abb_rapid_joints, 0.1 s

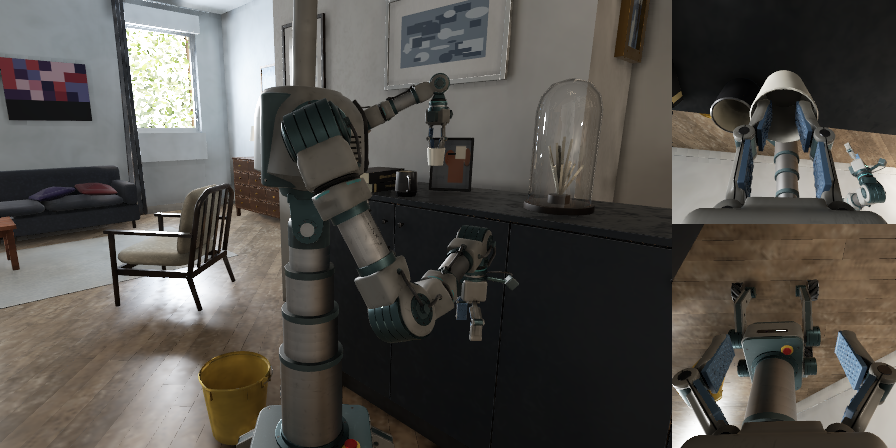R joints 25 15 -48 104 28 -106 53, 380 -56 722, 0 0 -100, 0 -100 0, 96. L joints 100 76 -72 84 89 -116 57, 429 548 1123, 0 0 -100, 74 -67 0, 29. Torso joints 353. Base. Camera 63 -976 1189, 0 98 -22, 100 -1 0
T_ROB_R: MoveAbsJ [25.0,14.6,-48.2,103.5,27.6,-106.4,52.8], vmax, fine, tool0;
T_ROB_R: g_MoveTo 96.0;
T_ROB_L: MoveAbsJ [100.4,75.8,-71.9,84.2,89.3,-115.7,56.7], vmax, fine, tool0;
T_ROB_L: g_MoveTo 28.6;
Set_torso [353.0];
Set_base [0.0,0.0,0.0];

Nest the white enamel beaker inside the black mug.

T_ROB_R: MoveAbsJ [25.0,14.6,-48.2,103.6,27.5,-106.5,52.9], vmax, fine, tool0;
T_ROB_L: MoveAbsJ [100.4,75.8,-71.8,84.2,89.4,-115.7,56.7], vmax, fine, tool0;
T_ROB_L: g_MoveTo 29.1;
Set_base [-1.4,-0.5,0.1];
